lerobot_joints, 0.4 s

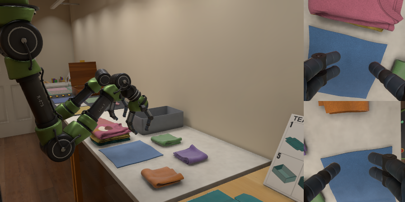R joints -11 7 125 -10 -89 -169, 523 -157 181, 6 0 -100, -100 7 -6, 39, tips 0 -29 146, 12 27 147, -12 28 147. L joints -17 9 121 -19 -90 -158, 533 126 175, 6 0 -100, 98 20 6, 40, tips 0 29 145, 12 -28 147, -12 -28 147. Torso joints 624. Base. Camera 64 -1133 538, 46 86 -21, 88 -47 -3
{"right_j1.pos": -11.1, "right_j2.pos": 7.1, "right_j3.pos": 125.1, "right_j4.pos": -10.3, "right_j5.pos": -89.3, "right_j6.pos": -168.8, "right_grip.pos": 31, "right_thumb_x.pos": 0.0, "right_thumb_y.pos": -28.7, "right_thumb_z.pos": 145.8, "right_index_x.pos": 11.5, "right_index_y.pos": 27.5, "right_index_z.pos": 146.9, "right_middle_x.pos": -11.5, "right_middle_y.pos": 27.9, "right_middle_z.pos": 146.7, "left_j1.pos": -16.6, "left_j2.pos": 9.3, "left_j3.pos": 120.9, "left_j4.pos": -18.8, "left_j5.pos": -90.1, "left_j6.pos": -158.4, "left_grip.pos": 32, "left_thumb_x.pos": 0.0, "left_thumb_y.pos": 29.2, "left_thumb_z.pos": 145.5, "left_index_x.pos": 11.5, "left_index_y.pos": -27.7, "left_index_z.pos": 146.7, "left_middle_x.pos": -11.5, "left_middle_y.pos": -27.7, "left_middle_z.pos": 146.8, "t1.pos": 623.9, "forward.pos": 0.0, "left.pos": 0.0, "turn_left.pos": 0.0}

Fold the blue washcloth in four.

{"right_j1.pos": -17.2, "right_j2.pos": 9.0, "right_j3.pos": 120.0, "right_j4.pos": -11.9, "right_j5.pos": -87.2, "right_j6.pos": -167.0, "right_grip.pos": 31, "right_thumb_x.pos": 0.0, "right_thumb_y.pos": -28.1, "right_thumb_z.pos": 145.7, "right_index_x.pos": 11.5, "right_index_y.pos": 27.6, "right_index_z.pos": 146.9, "right_middle_x.pos": -11.5, "right_middle_y.pos": 27.7, "right_middle_z.pos": 146.6, "left_j1.pos": -15.5, "left_j2.pos": 8.3, "left_j3.pos": 121.0, "left_j4.pos": -12.0, "left_j5.pos": -87.6, "left_j6.pos": -165.9, "left_grip.pos": 32, "left_thumb_x.pos": 0.0, "left_thumb_y.pos": 29.3, "left_thumb_z.pos": 145.4, "left_index_x.pos": 11.5, "left_index_y.pos": -27.6, "left_index_z.pos": 146.6, "left_middle_x.pos": -11.5, "left_middle_y.pos": -27.6, "left_middle_z.pos": 146.8, "t1.pos": 623.9, "forward.pos": 0.0, "left.pos": 0.1, "turn_left.pos": 0.0}
